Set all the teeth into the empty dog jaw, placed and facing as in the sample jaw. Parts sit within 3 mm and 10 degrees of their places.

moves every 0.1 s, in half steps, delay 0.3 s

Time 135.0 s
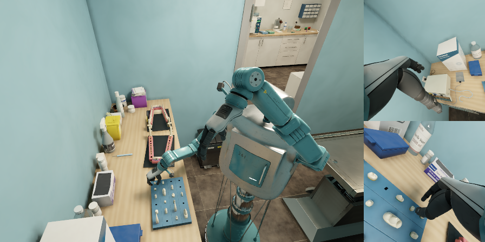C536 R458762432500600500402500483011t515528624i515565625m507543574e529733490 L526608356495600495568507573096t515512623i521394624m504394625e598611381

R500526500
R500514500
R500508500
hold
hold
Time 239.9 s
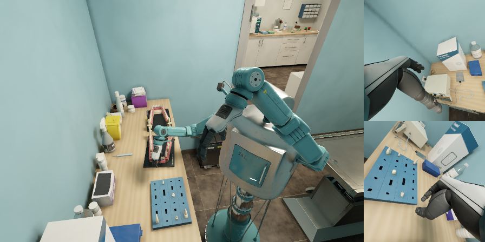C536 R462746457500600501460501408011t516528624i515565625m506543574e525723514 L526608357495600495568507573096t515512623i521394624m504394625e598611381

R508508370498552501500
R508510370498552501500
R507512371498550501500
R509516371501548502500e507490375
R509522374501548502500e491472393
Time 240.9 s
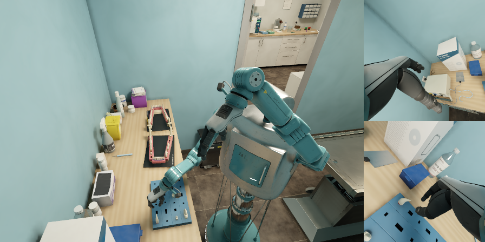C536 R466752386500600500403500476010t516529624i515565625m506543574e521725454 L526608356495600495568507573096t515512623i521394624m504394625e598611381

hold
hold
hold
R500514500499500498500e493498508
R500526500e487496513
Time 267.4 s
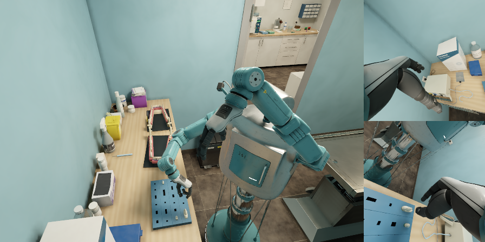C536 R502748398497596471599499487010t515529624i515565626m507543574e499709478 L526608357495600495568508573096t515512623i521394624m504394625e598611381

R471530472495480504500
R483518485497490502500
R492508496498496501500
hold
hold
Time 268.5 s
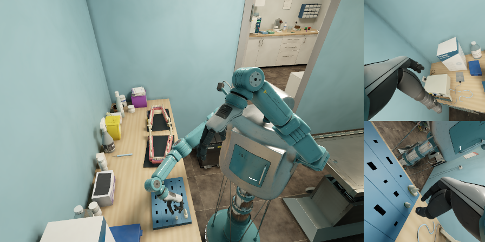C536 R493758387506594466599500517010t515529624i515565626m507543574e501706455 L526608357495600495568507573096t515512623i521394624m504394625e598611381

Re519518485
hold
hold
hold
R500520500501500502500
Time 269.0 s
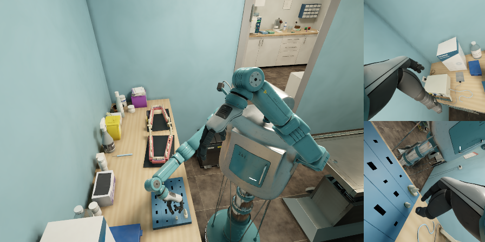C536 R493758387506594466599500517010t515529624i515565626m507543574e506710452 L526608357495600495568508573096t515512623i521394624m504394625e598611381

R499538498
R500550497
R502552499500498500500
R501542502
R498526501
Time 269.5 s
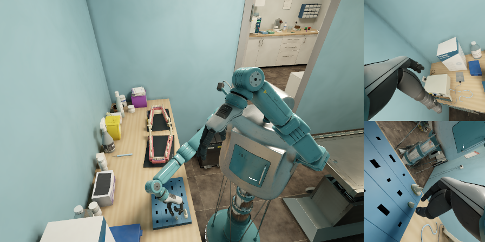C536 R493765386506594466599500517010t515529624i515565626m507543574e507710450 L526608357495600495568508573096t515512623i521394624m504394625e598611381

R499514498
R499508498
hold
hold
Rt500503500i500496500
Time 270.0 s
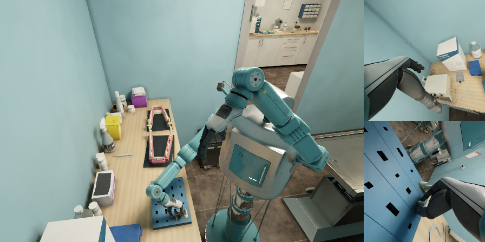C536 R493771386506594466598500518010t515529624i515565626m507543574e508710448 L526608357495600495568508573096t515512623i521394624m504394625e598611381

Rt500505500i501493500
hold
Rt500504500i501492499
Rt500504500i501492499
Rt500504500i501493499
Rt500502499i501496498
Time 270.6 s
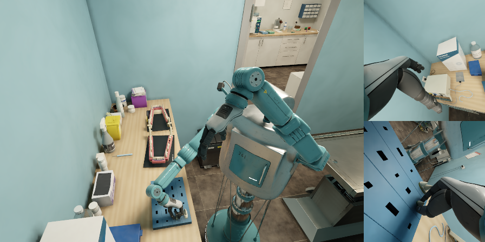C536 R493771386506594466598500518003t515533624i516560626m507543574e508710448 L526608357495600495568508573096t515512623i521394624m504394625e598611381

Rt500506498i501492497m500500497
hold
Rt500507498i501492498m500500497
Rt501506498m500500497
Rm500500497
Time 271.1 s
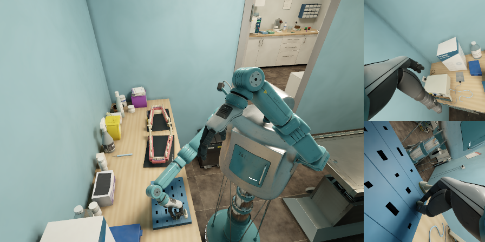C536 R493771386506594466598500518001t515535624i516557626m507543572e508710448 L526608357495600495568508573096t515512623i521394624m504394625e598611381

Rm500500497
R498502501
R498498501m500500497
R498490501
R498468501i501494498m500500497
R500444500t500504499i501496498m500501499
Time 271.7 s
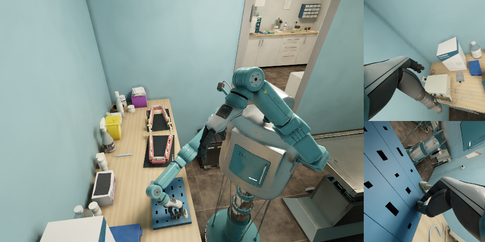C536 R493771386506594466598500518001t515535624i516557626m507544568e508710448 L526608357495600495568508573096t515512623i521394624m504394625e598611381

R500414500m500500501
R498396504500504500500e473486531
R488408530500526500500i500495499m500500502e462492575
R479432561502548499500e470508612
R476454580500562497500t501506499i501494499e488522628
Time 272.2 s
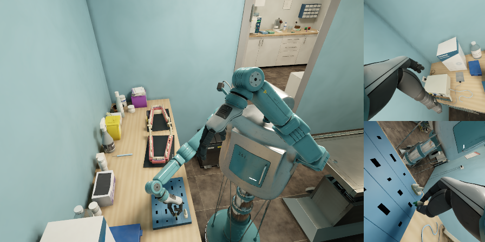C536 R493757386505594466599500517002t515534624i516557625m507544566e505709453 L526608357495600495568507573096t515512623i521394624m504394625e598611381

R475468582499566498500i501493498m500500499
R475480582500568500500t501507498m500500498
R475484582500568500500
R478486583499568498500m500500498
R480486581499568498500i501493498
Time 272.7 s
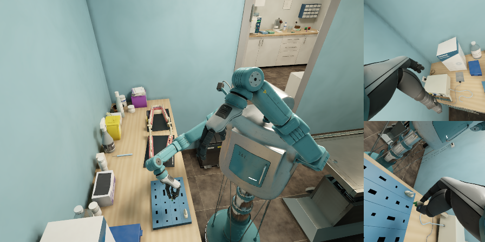C536 R486742404489594468595501469001t516534625i516557626m507544567e502713485 L526608357495600495568508573096t515512623i521394624m504394625e598611381

R480488581502568499500e541492602
R481490580502568499500e548494592
R483492579500568500500e555498581
R482494582500566500500e563504568
R484496583500568500500e569512553
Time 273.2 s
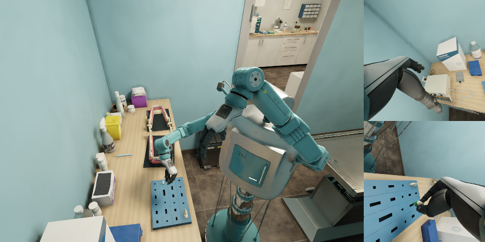C536 R480738426472594480558500419001t516534624i516557626m507544565e511712514 L526608357495600495568507573096t515512623i521394624m504394625e598611381

R485496582502568499500e571520539
R487496581502568499500
R488496583502568499500
R488498583501568502500
R488500583501568502500
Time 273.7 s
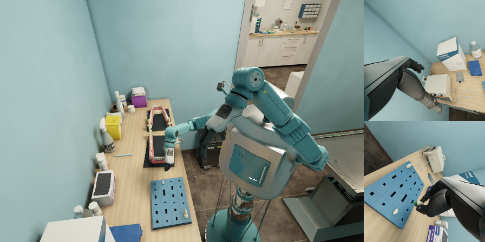C536 R475736448466594500500500400001t516534624i516556626m507544565e529715527 L526608357495600495568507573096t515512623i521394624m504394625e598611381

R491500583502568499500
R491500583502570499500
R492502585500570500500
R495504585500568500500
R495506585502568499500
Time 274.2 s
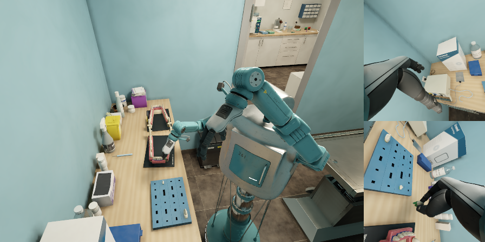C536 R473736472473594520441500419001t516534624i516556626m507544565e544720529 L526608357495600495568507573096t515512623i521394624m504394625e598611381

R495508585502568499500
R498512585502568499500
R499518584502566499500
R499540574502558499500
R499562561503548500500
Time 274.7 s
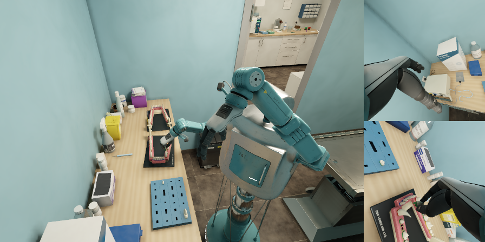C536 R472737493488594531407500464001t516534624i516556626m507544565e550724526 L526608357495600495568508573096t515512623i521394624m504394625e598611381

R500576533503528500500
R500578510
R500560500500500500500
R502536499t501505499i501495499
R500516497i501496499m500500501
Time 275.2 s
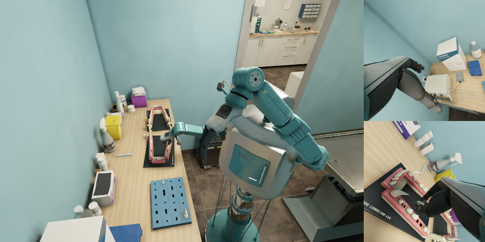C536 R472751510504594534401500510001t516534624i516556626m507544565e557729520 L526608357495600495568508573096t515512623i521394624m504394625e598611381

Rt500505499m500500502
R500502500
Rm500500502
R500500500
R500500500499500496500
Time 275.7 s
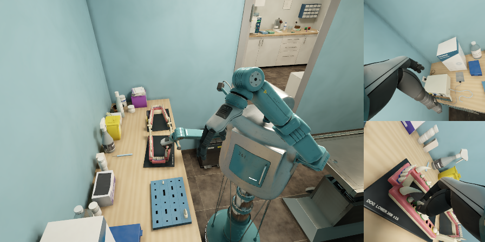C536 R472758510504594534401500510002t516534624i516557626m507544566e560730519 L526608357495600495568508573096t515512623i521394624m504394625e598611381

R500502500498502494500
R500506500499502496500
R499510498
R500510500
R500512500
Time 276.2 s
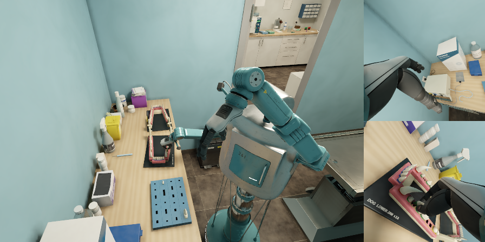C536 R473758510506594533401503511002t515534624i516557626m507544568e558730519 L526608357495600495568508573096t515512623i521394624m504394625e598611381

R500512500
R500512500
R500512500
R500512500
hold
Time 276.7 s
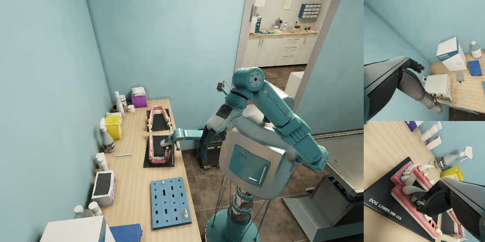C536 R472761510507594533401503511001t515534624i516557626m507544568e559730518 L526608357495600495568508573096t515512623i521394624m504394625e598611381

hold
hold
Rt501502499i500498499
R500498500t501500500i500499500
Rt500499500i500501500
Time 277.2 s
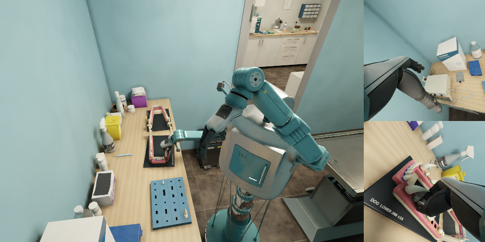C536 R472763510507594533401503511001t515534624i516557626m507544568e559731518 L526608357495600495568508573096t515512623i521394624m504394625e598611381

R500496500t500498500i500502500
R500490500t500498500i500502500
R500480500t500497500i500503500
R500458500t500495500i499507500m500500502
R500438500500498500500t500497500i499506499m500499504
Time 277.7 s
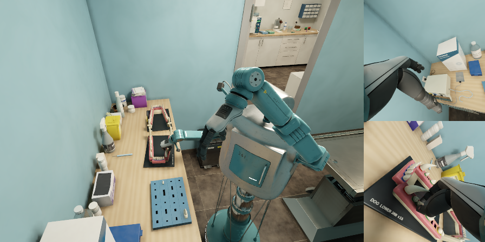C536 R472762510507594533401503511004t516533624i516559626m507544568e559731518 L526608357495600495568508573096t515512623i521394624m504394625e598611381

R501426492500486500500i499504499m499499505
R501426482500472500500
R501448469500454500500
R501474459500440500500m500500502
R500490454500432500500
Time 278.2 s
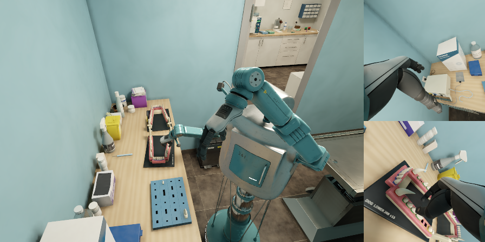C536 R472748509504594533400503504011t515529624i515565625m506543572e555728522 L526608357495600495568508573096t515512623i521394624m504394625e598611381

R500494454500430500500i500499500
R501498456500430500500i500499500
R501502456498430501500
R501504456497430500500
R501504456497430500500
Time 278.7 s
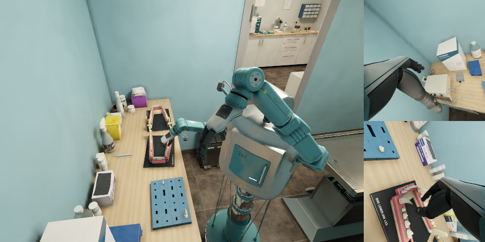C536 R472742499487594532411503455011t516529624i515565625m506543574e556722529 L526608357495600495568507573096t515512623i521394624m504394625e598611381

R500504457498430501500
R500504457498430501500
R500506457499430498500
R498508458499430498500
R498508458500430500500
